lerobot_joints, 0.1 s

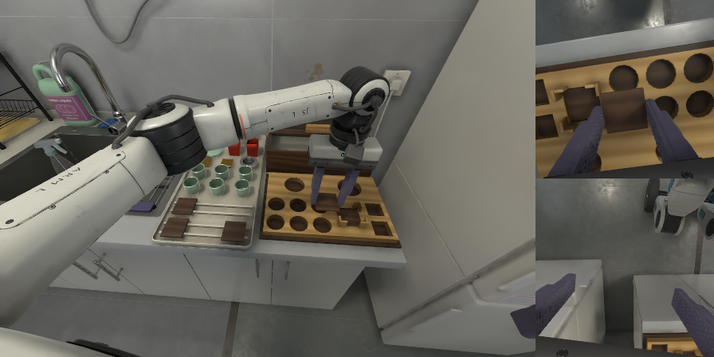R joints 6 109 19 135 121 -93 48, 270 -320 1000, 0 0 -100, 0 100 0, 128. L joints 87 -2 -80 63 -97 98 -107, 504 -46 889, -1 1 -100, -16 99 1, 55. Torso joints 300. Base. Camera 150 19 1273, 70 17 -69, 23 -97 0
{"right_j1.pos": 5.8, "right_j2.pos": 109.4, "right_j3.pos": 18.9, "right_j4.pos": 135.3, "right_j5.pos": 121.0, "right_j6.pos": -92.7, "right_j7.pos": 48.4, "right_grip.pos": 100, "left_j1.pos": 87.1, "left_j2.pos": -1.9, "left_j3.pos": -80.4, "left_j4.pos": 63.0, "left_j5.pos": -96.8, "left_j6.pos": 98.0, "left_j7.pos": -106.6, "left_grip.pos": 43, "t1.pos": 299.7, "forward.pos": 0.0, "left.pos": 0.0, "turn_left.pos": 0.0}

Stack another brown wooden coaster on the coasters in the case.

{"right_j1.pos": 5.8, "right_j2.pos": 109.3, "right_j3.pos": 18.9, "right_j4.pos": 135.3, "right_j5.pos": 121.0, "right_j6.pos": -92.7, "right_j7.pos": 48.4, "right_grip.pos": 100, "left_j1.pos": 88.5, "left_j2.pos": -11.9, "left_j3.pos": -80.9, "left_j4.pos": 49.8, "left_j5.pos": -97.3, "left_j6.pos": 96.4, "left_j7.pos": -109.7, "left_grip.pos": 35, "t1.pos": 299.7, "forward.pos": 0.0, "left.pos": 0.0, "turn_left.pos": 0.0}
